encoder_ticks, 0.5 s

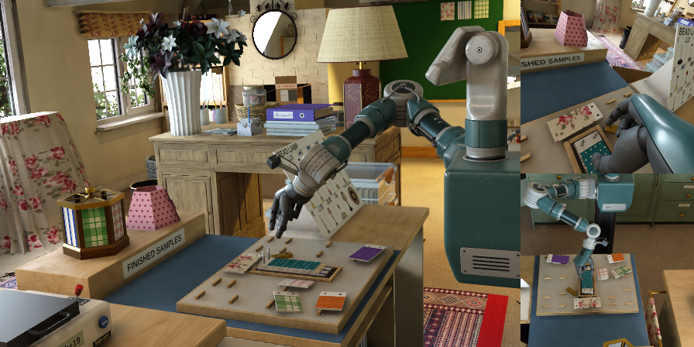R joints 123 44 -125 121 -118 78 -41, 552 -155 128, 30 22 -93, 61 -80 1, 30, tips 15 16 124, 15 77 125, 6 44 75, -10 40 66, -21 39 60. Torso joints 560. Camera -44 1227 597, 40 -89 -21, -91 -40 -6
3446,2549,630,3421,702,2935,1585,30,15,16,124,15,77,125,6,44,75,-10,40,66,-21,39,60,560

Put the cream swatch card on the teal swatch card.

3417,2577,652,3267,800,2705,882,30,14,15,124,15,77,125,6,44,75,-10,40,66,-21,39,59,558
